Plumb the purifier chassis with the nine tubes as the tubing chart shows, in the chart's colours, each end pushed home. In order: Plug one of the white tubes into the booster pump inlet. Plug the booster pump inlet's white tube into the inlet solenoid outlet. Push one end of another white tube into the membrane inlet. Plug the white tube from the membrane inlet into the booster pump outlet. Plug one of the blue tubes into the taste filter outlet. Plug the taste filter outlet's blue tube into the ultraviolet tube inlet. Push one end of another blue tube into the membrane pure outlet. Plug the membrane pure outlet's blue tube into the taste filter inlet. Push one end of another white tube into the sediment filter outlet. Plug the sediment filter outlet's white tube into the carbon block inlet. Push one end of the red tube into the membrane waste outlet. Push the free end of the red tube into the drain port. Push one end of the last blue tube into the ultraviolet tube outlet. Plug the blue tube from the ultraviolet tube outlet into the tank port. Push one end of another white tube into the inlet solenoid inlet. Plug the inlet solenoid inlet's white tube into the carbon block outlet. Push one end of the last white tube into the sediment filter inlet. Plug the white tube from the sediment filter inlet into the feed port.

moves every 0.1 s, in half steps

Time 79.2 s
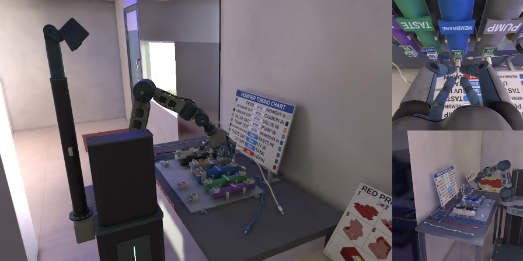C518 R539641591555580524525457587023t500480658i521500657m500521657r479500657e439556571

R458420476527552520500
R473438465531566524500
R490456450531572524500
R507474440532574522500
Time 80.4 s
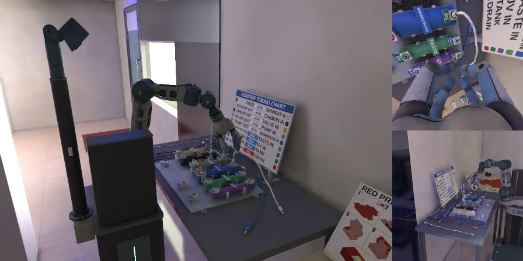C518 R542625558544590500572465439023t500479658i521500657m500521657r479500657e443556567

R528502453524580504500
R531504452523582501500
R532506455522582500500
R531508457522582498500
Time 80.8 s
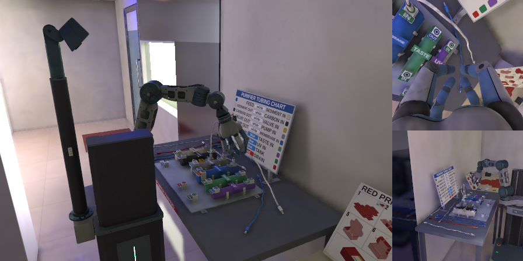C518 R548626548539592491523481405023t500479658i521500657m500521657r479500657e452558565

R535510458521582496500
R537512457518582492500
R539516462516582492500
R543520468517582490500
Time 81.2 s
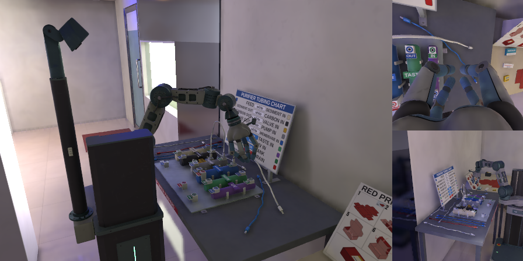C518 R556628539534592482462496408023t500479658i521500657m500521657r479500657e464562563

R548524472515582489500
R551532476514582486500
R552538485513580484500
R551546491511580483500
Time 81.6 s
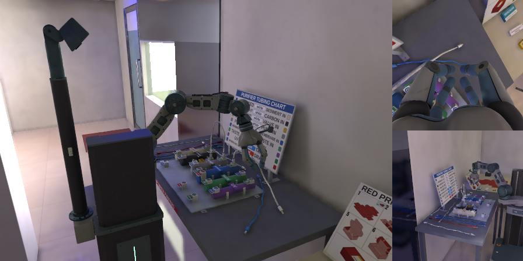C518 R567635533528592474416511447023t500479658i521500657m500521657r479500657e479570562

R552554495511578483500
R551566497509572482500
R545572497506566481500
R535572495504550484500
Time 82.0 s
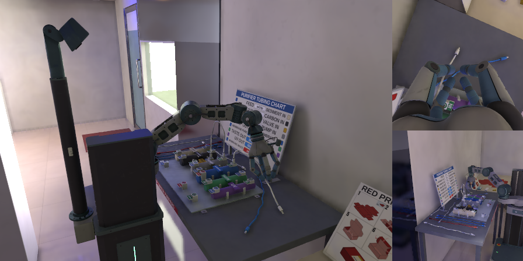C518 R577648532523591466403524500023t500479658i521500657m500521657r479500657e494584564

R525566493502532490500
R514548493502516496500
R507530494501504498500
R503514497
